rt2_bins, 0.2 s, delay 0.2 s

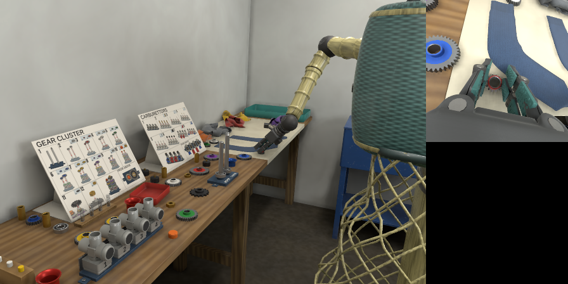R 654 -419 33, 67 -15 -72, -21 -98 0, 31. Base. Camera 150 1388 601, 39 -88 -28, -91 -41 2

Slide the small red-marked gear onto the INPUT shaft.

0 130 139 144 128 128 130 253 128 128 128
